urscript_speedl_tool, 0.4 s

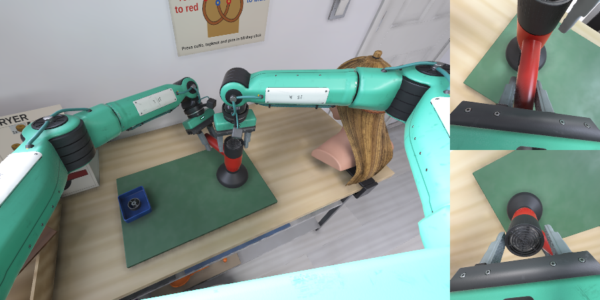R 27 488 435, 0 100 0, -98 0 -20, 70. L -45 559 504, 42 82 -40, -69 -1 -73, 31. Base. Head -9 49. Camera 666, 0 76 65, 100 0 0

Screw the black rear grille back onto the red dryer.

speedl(in_tool([0.001, -0.001, -0.002, 0.00, 0.02, -2.22]), a=5) # right
rq_move(93) # right
speedl(in_tool([0.000, 0.000, 0.000, 0.00, 0.00, 0.00]), a=5) # left
rq_move(255) # left
set_base([0.000, 0.000, 0.000])
set_head([0.00, 0.00])
